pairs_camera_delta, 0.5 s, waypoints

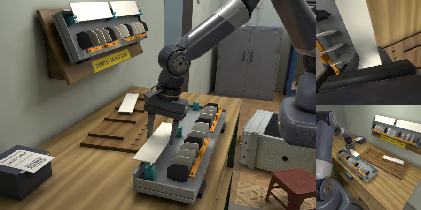R 8 91 855, -16 93 33, -93 -25 26, 57. Base. Camera 467, 2 -94 -34

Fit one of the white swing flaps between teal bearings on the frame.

position x=+0 y=+9 z=+1 rotation rx=-0.3 ry=+0.0 rz=+0.3 grip=-6 | base forward=+0 left=+0 turn_left=+0.0
